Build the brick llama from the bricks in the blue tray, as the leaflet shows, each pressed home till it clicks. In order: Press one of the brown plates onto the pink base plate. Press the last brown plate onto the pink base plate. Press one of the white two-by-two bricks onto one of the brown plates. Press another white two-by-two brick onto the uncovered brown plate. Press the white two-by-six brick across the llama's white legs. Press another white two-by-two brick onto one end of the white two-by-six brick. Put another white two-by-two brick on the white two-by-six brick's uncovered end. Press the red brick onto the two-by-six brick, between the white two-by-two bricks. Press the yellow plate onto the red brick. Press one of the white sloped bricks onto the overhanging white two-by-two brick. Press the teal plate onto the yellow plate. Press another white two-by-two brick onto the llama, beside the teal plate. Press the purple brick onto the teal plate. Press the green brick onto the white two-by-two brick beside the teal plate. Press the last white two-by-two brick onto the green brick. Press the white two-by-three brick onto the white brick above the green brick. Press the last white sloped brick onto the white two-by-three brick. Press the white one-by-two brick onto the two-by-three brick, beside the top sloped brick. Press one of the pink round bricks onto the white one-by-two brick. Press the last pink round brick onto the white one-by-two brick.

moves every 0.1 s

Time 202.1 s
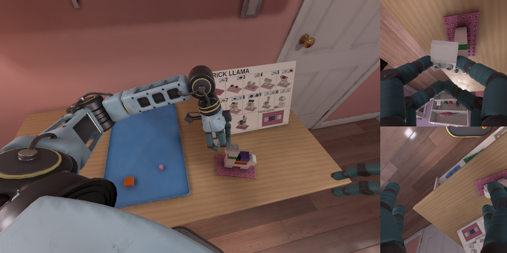C552 R588580269500600500412500548112t519434631i519566631m481566631r481434631e621544203 L528610321538589476525515596025t519521630i519479630m481495625r481505625e434581322

L535503511495481495500
L517507504
L506505501
hold
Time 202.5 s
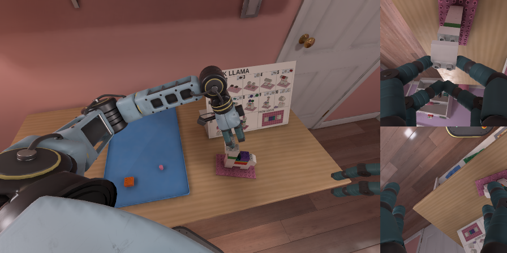C552 R588580268500600500412500548112t519434631i519566631m481566631r481434631e621544202 L537611324545587478510519598025t519521630i519479630m481495625r481505625e440583322

hold
hold
hold
Lt499475489i501537479
Li501537479
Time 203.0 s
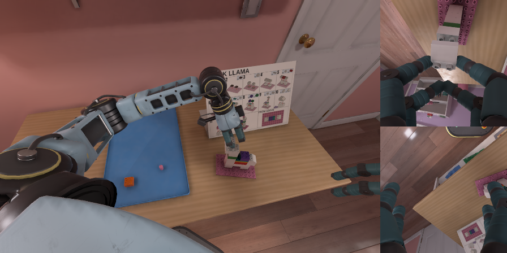C552 R588580269500600500412500548112t519434631i519566631m481566631r481434631e621544202 L538612324545587479510519598025t519521630i519479630m481495625r481505625e440583322

Li501537479
Li501537479
Li501537479
Li501537479
Li501537479
Li501537479
L499500499i501537479
L500505498502500500500i501537479
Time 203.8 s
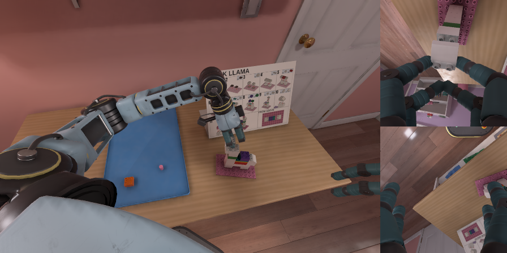C552 R588580269500600500412500548112t519434631i519566631m481566631r481434631e621544202 L538612324545587479510519598025t518521630i519479630m481495625r481505625e440583322

L502509497503501500500i501537479
L502511497503501500500i501537479
L502509498
L502506499
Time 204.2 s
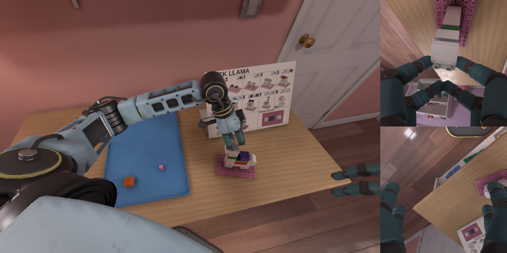C552 R588580269500600500412500548112t519434631i519566631m481566631r481434631e621544202 L538615323545587481511516598025t518521630i519479630m481495625r481505625e440584322

L501504500
L501502499
L500501497
L500501498
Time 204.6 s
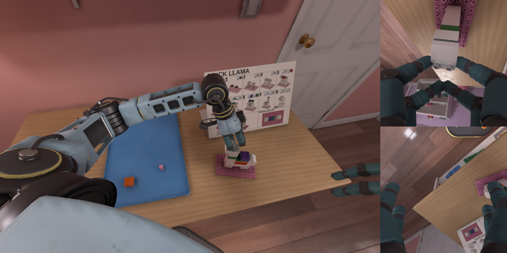C552 R588580269500600500412500548112t519434631i519566631m481566631r481434631e621544202 L539616323545587481511516598025t518521630i519479630m481495625r481505625e441585321

L500501500
L500501499
L500501498
L500503498
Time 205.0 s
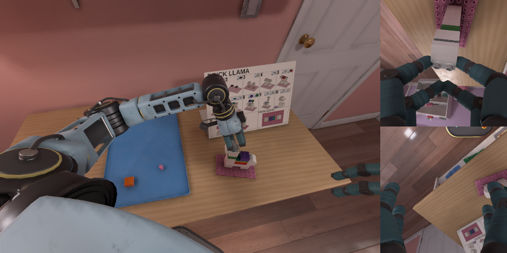C552 R588580269500600500412500548112t519434631i519566631m481566631r481434631e621544203 L539616323545587481510516598025t518521630i519479630m481495625r481505625e441585322

L500506499
L501509499
L501510498
L501509498
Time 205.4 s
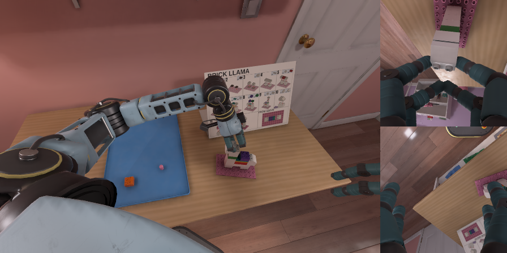C552 R588580269500600500412500548112t519434631i519566631m481566631r481434631e621544203 L540617323545587481510516598025t518520629i519479630m481495625r481505625e441585322

hold
hold
hold
L500503499t501481493i500529487m500515491r500485491
L499500500500500500500t500493498i500511497m500505497r500495497
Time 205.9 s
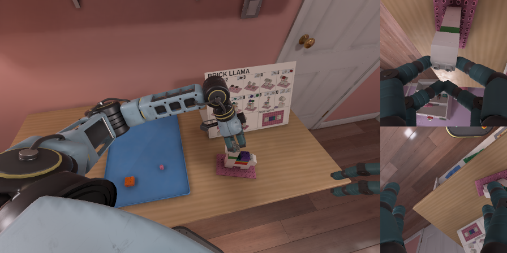C552 R588580269500600500412500548112t519434631i519566631m481566631r481434631e622545203 L540618324545588482510515598025t518520629i519479630m481495625r481505625e442585322

L499499500t500501500i500499500m500499500r500501500
L498497500t500503500i500497500m500497500r500503500
L495488501499498500500t500505500i500496500m500495500r500505500
L489478505498494502500t500509501i500492500m500484503r500516503
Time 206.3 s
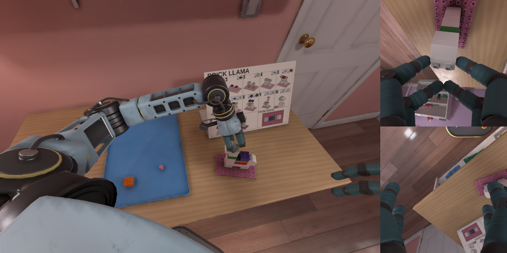C552 R588580269500600500412500548112t519434631i519566631m481566631r481434631e621544202 L539616323544588481510516598032t518524629i519475630m481492625r481508626e441584321

L469482518495483507500i500492501m500482505r500518505
L448495532491472513500t501502501i500498501
L432508542489464517500m500491503r500509503
L425515546489460518500r500505501
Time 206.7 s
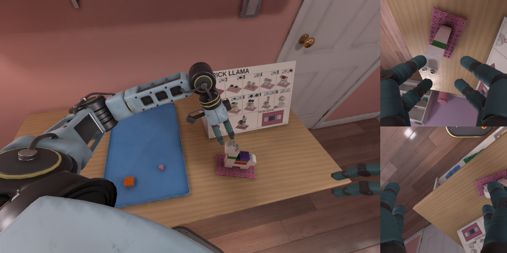C552 R588580269500600500412500548112t519434631i519566631m481566631r481434631e621544203 L525613332538591485481523595042t519529631i519471631m481475630r481525630e432581322

L422518546490459518500m500497501
L422519546492459517500
L420519545493458517500
L419518545495457517500
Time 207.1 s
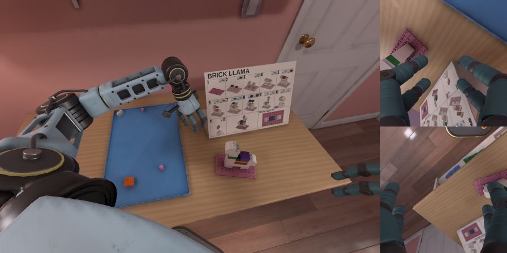C552 R588580269500600500412500548112t519434631i519566631m481566631r481434631e621544202 L499619348526596490435525572040t519528631i519472631m481473631r481528631e418576318

L418518544497457516500
L418518544498456515500
L417517543500455514500
L417517542501454514500
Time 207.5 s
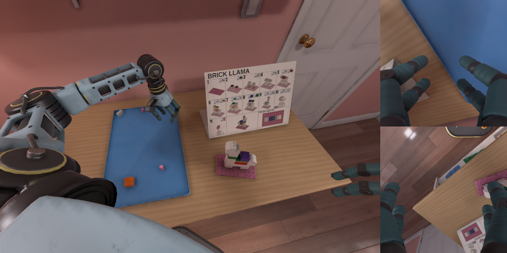C552 R588580269500600500412500548112t519434631i519566631m481566631r481434631e621544202 L471626363512599496405513529040t519528631i519472631m481472631r481528631e408571314

L416516540503454514500
L416516539505454513500
L417515538507454512500
L417515537508454511500
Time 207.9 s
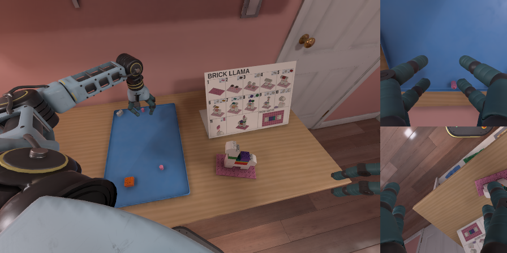C552 R588580269500600500412500548112t519434631i519566631m481566631r481434631e621544202 L443631377498600502403499477040t519528631i519472631m481472631r481528631e404568311

L417514536510455510500
L418514535512455510500
L421515534513456509500
L427516530513459508500
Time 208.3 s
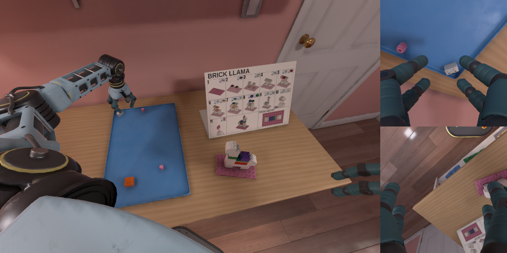C552 R588580269500600500412500548112t519434631i519566631m481566631r481434631e621544202 L416636390485598509428495430040t519528631i519472631m481472631r481528631e405569312

L445518522511469506500
L464519513508479505500
L482513506505489503500
L492507502
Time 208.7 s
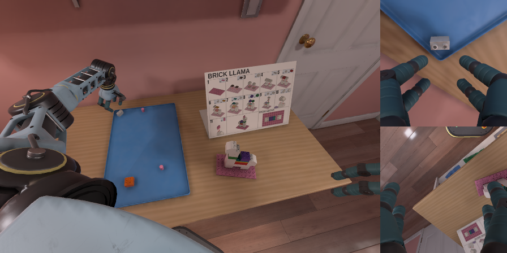C552 R588580269500600500412500548112t519434631i519566631m481566631r481434631e621544202 L401642396477597512451499413040t519528631i519472631m481472631r481528631e411572314

hold
hold
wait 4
L501498499
hold
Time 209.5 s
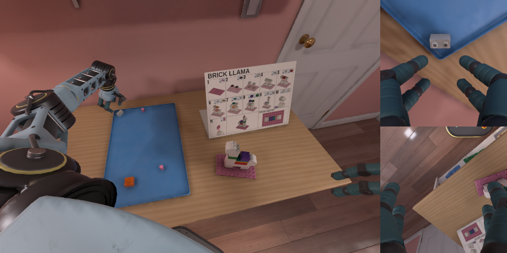C552 R588580269500600500412500548112t519434631i519566631m481566631r481434631e621544202 L400643396476596513453500412040t519528631i519472631m481472631r481528631e411573315

hold
L501499498
hold
hold
hold
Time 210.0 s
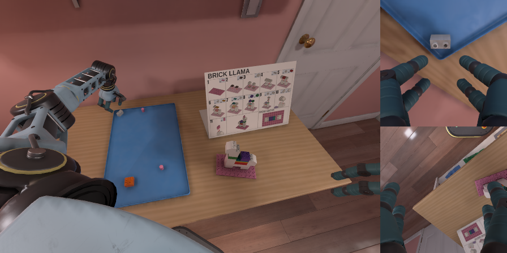C552 R588580269500600500412500548112t519434631i519566631m481566631r481434631e621544202 L400643396476596513453500412040t519528631i519472631m481472631r481528631e411572315

L503508500
L505517501500499500500
L505523501
L503522500
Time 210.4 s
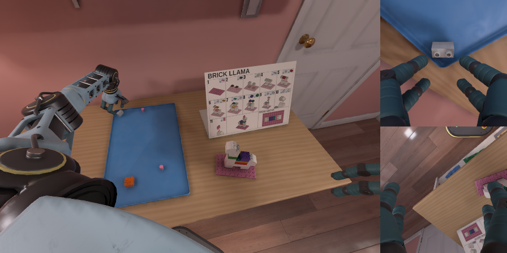C552 R588580269500600500412500548112t519434631i519566631m481566631r481434631e621544202 L401648397476596512454500411040t519528631i519472631m481472631r481528631e414575316

L501516499
L500510498t500495500i500506500m500506500r500495500
Lt500497500i500504499m500504499r500497500
Lt500490498i500517496m500517495r500483496
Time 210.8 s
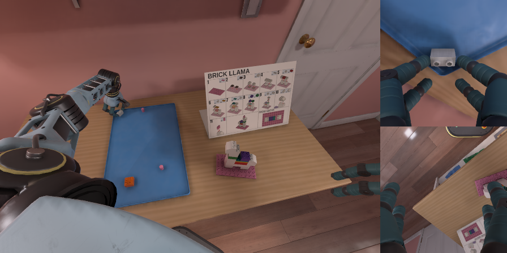C552 R588580269500600500412500548112t519434631i519566631m481566631r481434631e621544202 L401652397476596512454500411034t519525631i519475631m481476631r481525631e417577317

Lt500480493i500530488m500531487r500470488
Lt500474489i500538480m500538480r500462480
Lm500528484r500472484
L500496499t500474489i500538479r500479488
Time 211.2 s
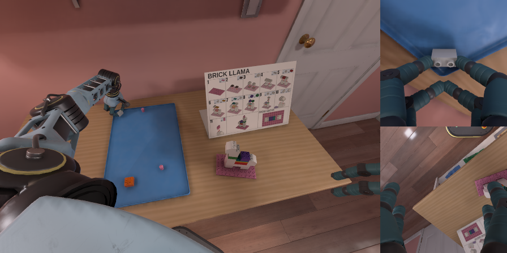C552 R588580269500600500412500548112t519434631i519566631m481566631r481434631e621544202 L401653397476596512454500411025t519521629i519480630m481496624r481506625e417577317

L500484499m500520488
L502468498500501500500
L509449495499505500500r500479487
L520437489497511499500
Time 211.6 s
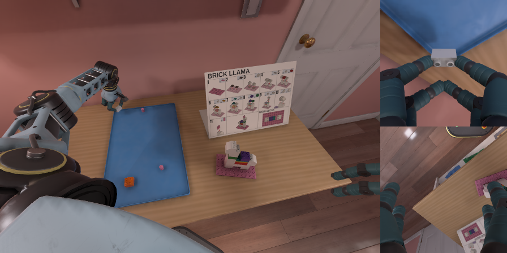C552 R588580269500600500412500548112t519434631i519566631m481566631r481434631e621544202 L403641396476596513451499413025t519521629i519480630m481495625r481505626e412573315

L539441481494522498500
L557455472491532498500
L571471466489539497500
L578481463489543496500
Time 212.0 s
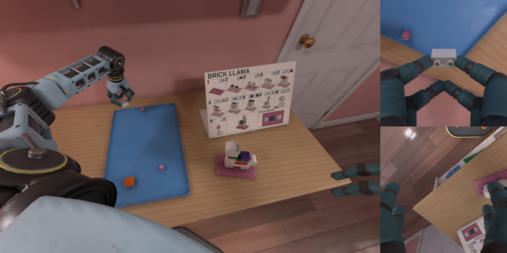C552 R588580269500600500412500548112t519434631i519566631m481566631r481434631e621544203 L419627390481597512427495432025t519520629i519480630m481495625r481505626e404566311

L582486462489544496500
L583487460490545495500e506501505
L583487459492545495500
L584487458493545494500
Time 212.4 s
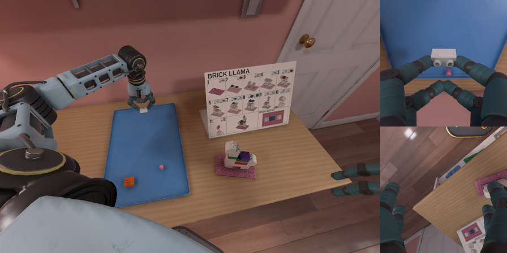C552 R588580269500600500412500548112t519434631i519566631m481566631r481434631e621544202 L450622375492599509402494484025t519520629i519480630m481495625r481505626e404566312

L584487457494546494500
L584487457495546494500
L584487456497546493500
L584486455498546493500
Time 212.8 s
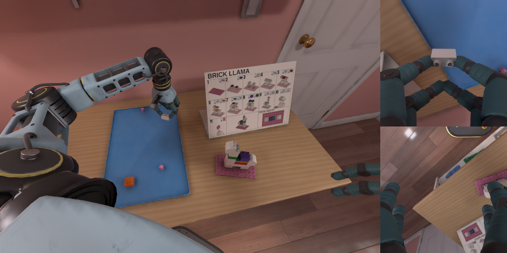C552 R588580269500600500412500548112t519434631i519566631m481566631r481434631e621544203 L475619363501600506405499530025t519520629i519479630m481495625r481505626e412570316

L583485454499546492500
L582485453500546492500
L581485452502545492500
L581485451503545492500
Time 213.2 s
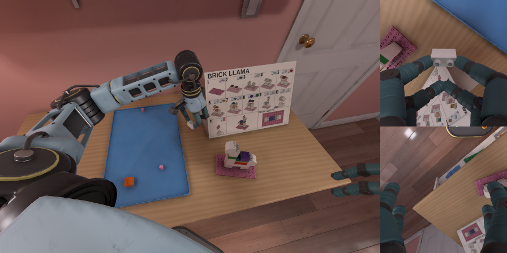C552 R588580269500600500412500548112t519434631i519566631m481566631r481434631e621544202 L507614346512599502439506579025t519520629i519479630m481495625r481505626e426575322

L580485451505545491500i500539477r500479486
L578485451505545491500
L575486452506544490500
L569490455507541491500
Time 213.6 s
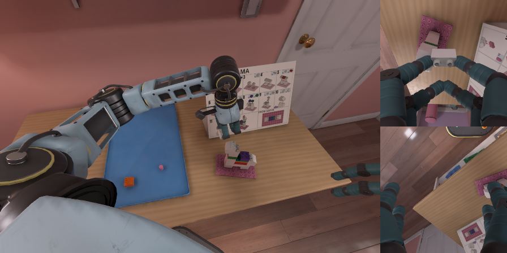C552 R588580269500600500412500548112t519434631i519566631m481566631r481434631e621544203 L533609330522598499487504599025t519520629i519480630m481495625r481505626e446577325

L552500465506531492500
L532509477504520495500
L514511489
L504507496
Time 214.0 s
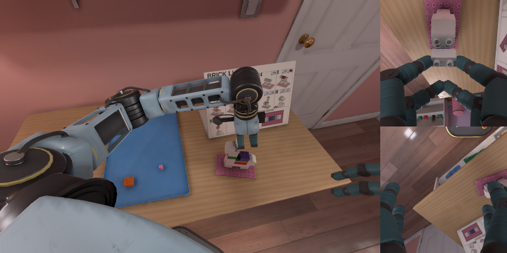C552 R588580269500600500412500548112t519434631i519566631m481566631r481434631e621544203 L545611322526596497510500600025t519520629i519480630m481495625r481505626e456578325

hold
hold
L499500499500500499500
hold
hold
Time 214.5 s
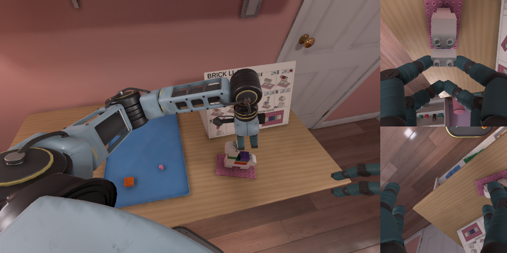C552 R588580269500600500412500548112t519434631i519566631m481566631r481434631e621544202 L545612322527596497510500599025t519520629i519480630m481495625r481505626e456579325

L499505499499501500500
L500510499
L499512499499501500500
L498509500
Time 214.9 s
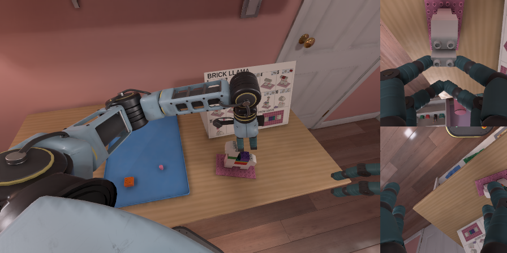C552 R588580269500600500412500548112t519434631i519566631m481566631r481434631e621544202 L545614322527596496511501599025t519520629i519480630m481495625r481505626e456580324

L497506501
hold
L498502499
L498501498
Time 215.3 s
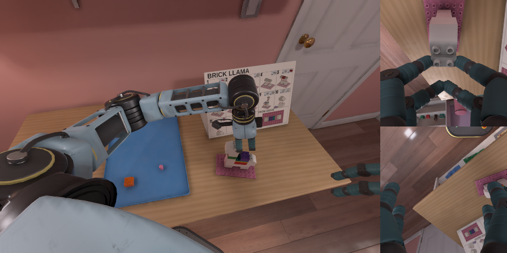C552 R588580269500600500412500548112t519434631i519566631m481566631r481434631e621544202 L545616322527596496511501599025t519520629i519480630m481495625r481505626e455580324

L498501499
hold
hold
L499501499
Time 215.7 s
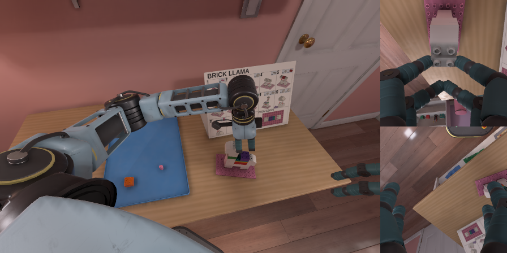C552 R588580269500600500412500548112t519434631i519566631m481566631r481434631e621544203 L544616322527596496511501599025t519520629i519480630m481495625r481505626e455580324

L499504499
L500506499
L500508500t499476490
L500510500
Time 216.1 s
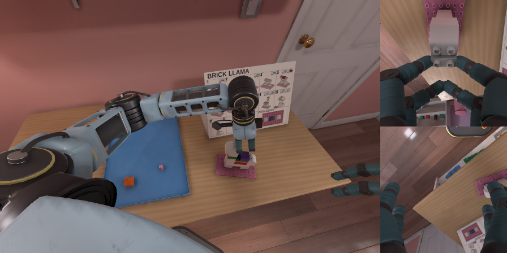C552 R588580269500600500412500548112t519434631i519566631m481566631r481434631e621544203 L545617322527596496511501599024t519520629i519480630m481495625r481505626e455581324

hold
L500506499
hold
hold
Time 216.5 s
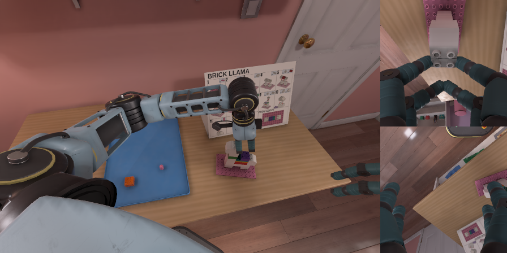C552 R588580269500600500412500548112t519434631i519566631m481566631r481434631e621545203 L545618322527596496511501599024t518521629i519480630m481495625r481505626e456581324

L500502499t500487496i500522491m500511494r500489494
L499499499t500501500i500500501m500499500r500499500
L499499499t500502500i500498500m500498500r500502500
L498497499500500500500t500504500i500496500m500496500r500504500
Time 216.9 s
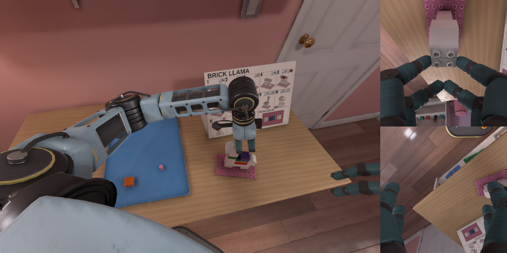C552 R588580269500600500412500548112t519434631i519566631m481566631r481434631e621544203 L545617322527596496511501599029t518523630i519477631m481493626r481507626e455581324

L495488499500498500500t500508500i500492500m500486502r500514502
L486479499499493501500t500510501i500491500m500483504r500517504
L463486500497481504500t500505501i500495500m500483504r500517504
L439501502495469507500t500497501i500504500m500495503r500505503
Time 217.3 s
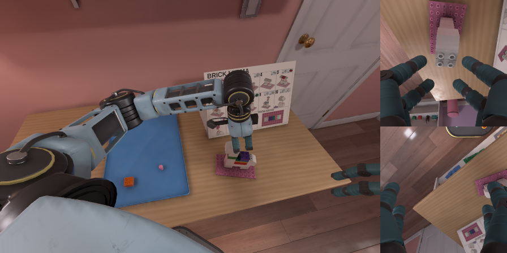C552 R588580269500600500412500548112t519434631i519566631m481566631r481434631e621544202 L540613322526597497503502600045t518531630i519470630m481479629r481521629e452580325

L421516502493461509500t501490501i500504501m500500502
L413524502493457509500t501496501i500504501
L411527501494456509500t500495500i500504500
L410528500496456509500m500502499r500497499
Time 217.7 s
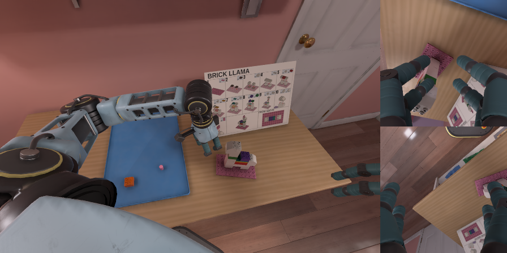C552 R588580269500600500412500548112t519434631i519566631m481566631r481434631e621544202 L509621323516599501450507587032t519524631i519475631m481479631r481522631e429581320

L410528500497456509500t500492497i500510497m500509497r500490497
L410529499498456509500t500498499i500503499m500503499r500497499
L416536499498459508500t500495499i500508498m500508498r500492498
L427542498499465507500t500502502i500498502m500495502r500505502
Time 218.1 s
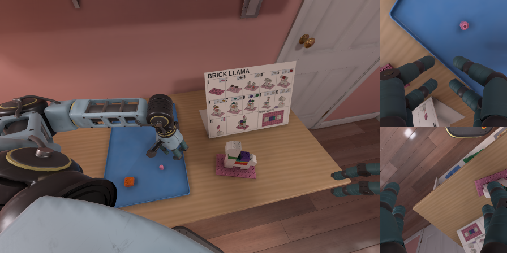C552 R588580269500600500412500548112t519434631i519566631m481566631r481434631e621544203 L480632323506600504415503552020t519519630i519482629m481485629r481515629e404572310

L450543498500476505500
L472537498500487503500t500503501
L489524499
L496512498i500499500r500502500
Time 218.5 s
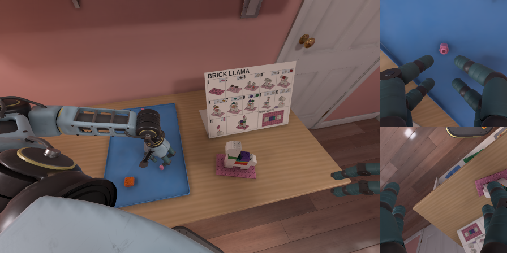C552 R588580269500600500412500548112t519434631i519566631m481566631r481434631e621544203 L470643323502600505407500537026t519521631i519479631m481479631r481521631e398567305

hold
hold
hold
hold
L500509500
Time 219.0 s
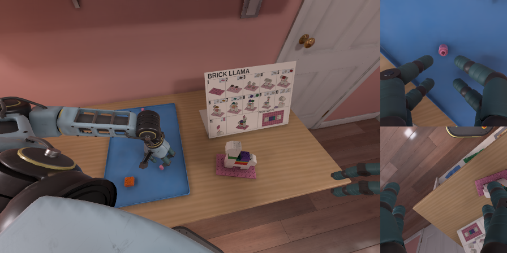C552 R588580269500600500412500548112t519434631i519566631m481566631r481434631e621544203 L470644323502600505407500537026t519522631i519479631m481479631r481522631e398567305

L500518501
L500523500
L500522500
L500516499
